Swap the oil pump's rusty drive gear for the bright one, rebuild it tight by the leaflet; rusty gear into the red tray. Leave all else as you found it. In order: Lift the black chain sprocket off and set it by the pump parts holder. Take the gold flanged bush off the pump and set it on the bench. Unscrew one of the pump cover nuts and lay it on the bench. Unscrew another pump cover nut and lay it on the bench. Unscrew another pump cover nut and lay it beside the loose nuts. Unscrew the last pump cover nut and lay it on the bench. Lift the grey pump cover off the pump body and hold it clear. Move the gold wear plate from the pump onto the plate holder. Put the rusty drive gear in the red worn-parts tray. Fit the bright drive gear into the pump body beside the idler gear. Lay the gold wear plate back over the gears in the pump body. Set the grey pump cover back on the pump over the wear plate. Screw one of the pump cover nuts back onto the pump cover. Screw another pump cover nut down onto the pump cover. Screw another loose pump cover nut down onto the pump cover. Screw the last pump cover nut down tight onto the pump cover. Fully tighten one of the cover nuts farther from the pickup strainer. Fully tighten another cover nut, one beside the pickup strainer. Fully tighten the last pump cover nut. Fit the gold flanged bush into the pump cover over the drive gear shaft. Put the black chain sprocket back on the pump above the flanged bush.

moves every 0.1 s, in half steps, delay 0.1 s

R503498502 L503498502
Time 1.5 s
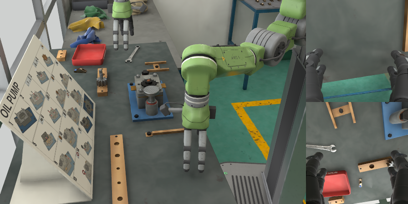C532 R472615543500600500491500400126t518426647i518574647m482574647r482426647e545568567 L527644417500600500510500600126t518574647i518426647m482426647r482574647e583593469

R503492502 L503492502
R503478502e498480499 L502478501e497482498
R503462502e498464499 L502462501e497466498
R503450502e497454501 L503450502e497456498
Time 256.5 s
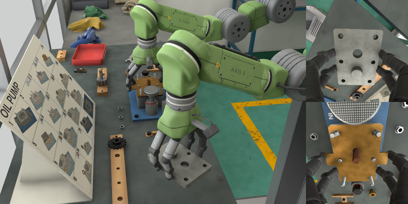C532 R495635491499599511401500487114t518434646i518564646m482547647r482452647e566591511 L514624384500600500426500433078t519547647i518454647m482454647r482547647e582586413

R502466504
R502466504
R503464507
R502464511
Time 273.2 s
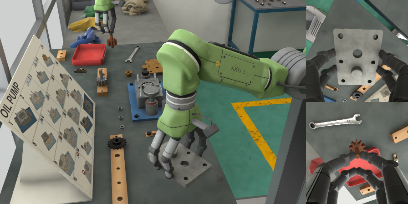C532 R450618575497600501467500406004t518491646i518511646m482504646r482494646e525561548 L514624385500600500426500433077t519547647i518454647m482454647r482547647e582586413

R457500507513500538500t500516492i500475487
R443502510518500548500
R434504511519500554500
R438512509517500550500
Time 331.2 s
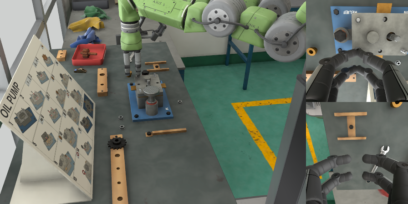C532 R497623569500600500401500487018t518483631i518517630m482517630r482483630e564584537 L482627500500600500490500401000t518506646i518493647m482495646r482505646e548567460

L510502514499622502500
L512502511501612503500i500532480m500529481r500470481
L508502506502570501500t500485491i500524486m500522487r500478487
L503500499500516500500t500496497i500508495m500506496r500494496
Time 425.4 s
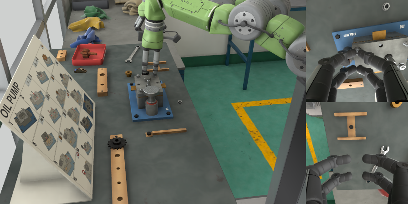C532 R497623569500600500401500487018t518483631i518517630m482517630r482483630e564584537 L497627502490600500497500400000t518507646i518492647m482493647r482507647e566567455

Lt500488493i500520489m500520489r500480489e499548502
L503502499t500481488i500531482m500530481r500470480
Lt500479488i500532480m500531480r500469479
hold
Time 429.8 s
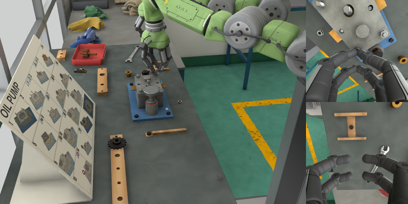C532 R497623569500600500401500487018t518483631i518517630m482517630r482483630e564584537 L504627504505600508418500558000t518506646i518493646m482494646r482505646e563574455

L498500503500456500500t500505500i500496500m500495500r500506500
L491500506500410500500t500506501i500495501m500494501r500507501
L488498504502388501500i500494501r500506501
L487498498502382501500t500504501i500496501
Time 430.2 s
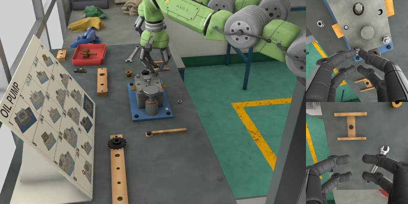C532 R497623569500600500401500487018t518483631i518517630m482517630r482483630e564584537 L502627506501600509400500508006t518511646i518489646m482489646r482511647e564573455

L487498494502382501500t500501500i500498500
L490498490500382500500i500501500
L491498489500382500500i500501500
L492498487502382501500t500497500i500502500m500503500r500497500
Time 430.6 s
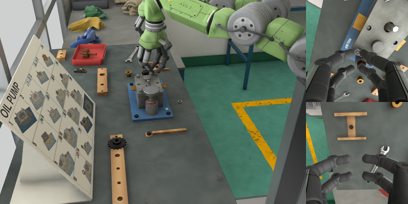C532 R497623569500600500401500487018t518483631i518517630m482517630r482483630e564584537 L499627504493600507430500429009t518513647i518488646m482488647r482512647e566570454

L496500485502382501500t500495500i500505500m500505500r500495500
L498500484502388501500m500506500r500495500
L500500490500430500500t500495500i500505500m500506500r500494500
L502500494500474500500i500501500m500502500r500498500
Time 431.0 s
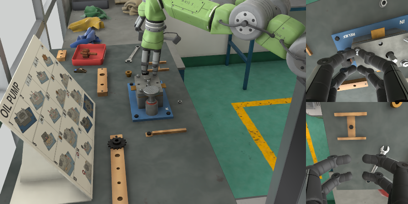C532 R497623569500600500401500487018t518483631i518517630m482517630r482483630e564584537 L497627502489599501493500400002t518509647i518491647m482493647r482508647e566567454

L504502498t500491496i500513494m500513494r500487494
Lt500484491i500525486m500525485r500475485
Lt500478487i500533480m500533479r500467479
Lm500531480r500469480
L503502499500512500500i500532480
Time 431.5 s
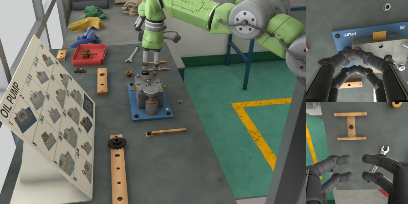C532 R497623569500600500401500487018t518483631i518517630m482517630r482483630e564584537 L497627502489599500498500400000t518506646i518493646m482495646r482505646e566567455

L504502505500554500500
L508502510500596500500
L509502511500616500500
L512502511500620500500
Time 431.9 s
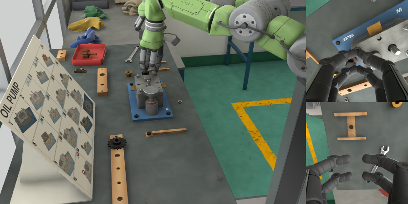C532 R497623569500600500401500487018t518483631i518517630m482517630r482483630e564584537 L498627504492599506444500417000t518506646i518493646m482495646r482505646e566569454

L514502507500622500500
L515502506500622500500
L518502502500622500500
L517502500502622501500
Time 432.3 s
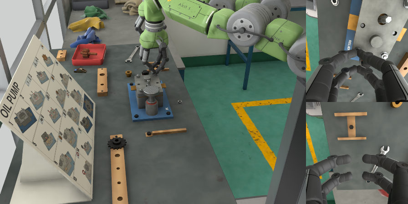C532 R497623569500600500401500487018t518483631i518517630m482517630r482483630e564584537 L501627505499600510401500489000t518506646i518493646m482495646r482505646e564572454

L518502495502622501500
L516502494500614500500i500531481r500470481
L509502497500570500500t500484491i500524487m500522487r500478487
L504500498502518501500t500496497i500508496m500506496r500494496
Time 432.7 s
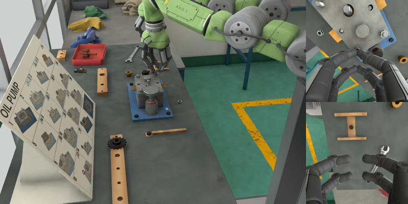C532 R497623569500600500401500487018t518483631i518517630m482517630r482483630e564584537 L504627505506600508418500558000t518506646i518493646m482495646r482505646e563574455

L496500502502456501500t500505500i500497500m500494500r500505500
L491500506502408501500t500506500i500495500m500493500r500506500
L488500504500386500500t500506501i500494500m500494501r500506501
L487498498500382500500i500495501r500504501
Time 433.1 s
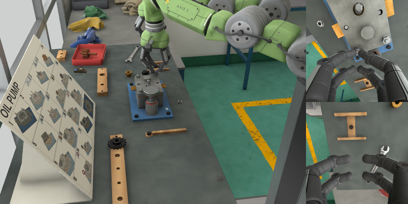C532 R497623569500600500401500487018t518483631i518517630m482517630r482483630e564584537 L502627506501600510402500518004t518510646i518490646m482490646r482509646e564573455

L487498494502382501500
L490498490502382501500i500500501
L492498490500382500500i500501500
L493498488500382500500t500497500i500503500m500503500r500497500
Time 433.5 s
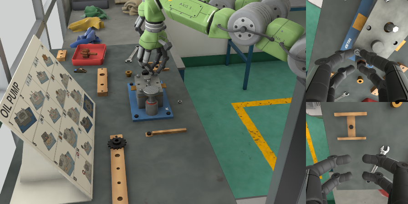C532 R497623569500600500401500487018t518483631i518517630m482517630r482483630e564584537 L499627504494600508423500436009t518512647i518487647m482488647r482512646e565571454

L496500485502382501500t500495500i500506499m500505500r500495500
L496500485502390501500m500505500
L501500488500428500500t500495500i500506500m500505500r500495500
L502502494500470500500t500499499i500502499m500502499r500498499
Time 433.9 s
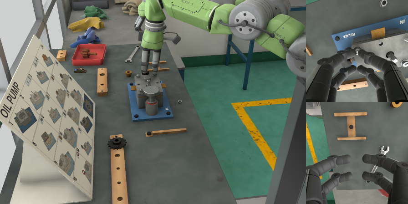C532 R497623569500600500401500487018t518483631i518517630m482517630r482483630e564584537 L497627502490599500496500400000t518508647i518492647m482493647r482508647e566567455

L504502498500498500500t500491496i500513494m500514494r500487494
L503502499500516500500t500483491i500525486m500525486r500475486
L504502505500556500500t500478488i500531481m500532480r500469481
L506502509500596500500
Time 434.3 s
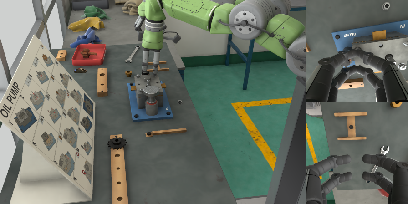C532 R497623569500600500401500487018t518483631i518517630m482517630r482483630e564584537 L498627502490599502482500402000t518507646i518493646m482495646r482505646e566568455

L509502511500616500500
L512502511500620500500m500530481
L514502507500622500500
L515502506500620500500
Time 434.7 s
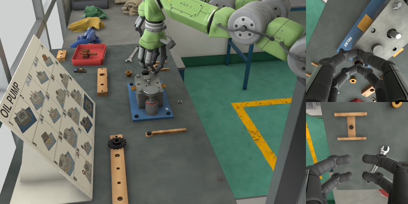C532 R497623569500600500401500487018t518483631i518517630m482517630r482483630e564584537 L499627505494600508421500439000t518506646i518493646m482496646r482505646e565570454

L518502502502622501500
L517502500502622501500
L517502497500620500500
L515502496500612500500m500529481
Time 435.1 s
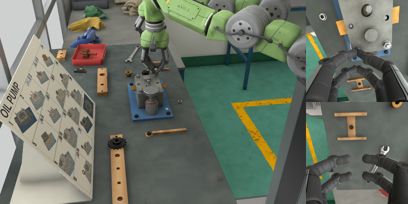C532 R497623569500600500401500487018t518483631i518517630m482517630r482483630e564584537 L503627505503600509405500532000t518506646i518493646m482496646r482505646e564573455

L509502497502572501500t500484491i500523486m500521487r500478487
L506500499502518501500t500496497i500508495m500506496r500494496
L498500503502456501500t500505500i500497500m500494500r500505500
L491500506503410499500t500506501i500495501m500493501r500507501
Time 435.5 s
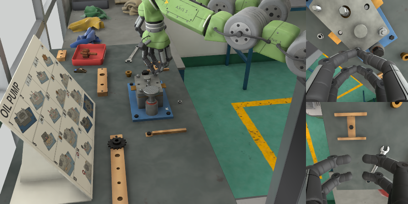C532 R497623569500600500401500487018t518483631i518517630m482517630r482483630e564584537 L504627505505600508416500554000t518507646i518493646m482494646r482506645e563574455

L488498504503386499500i500494501
L487498498500382500500i500495501
L487498494500382500500
L490498490500382500500i500499500
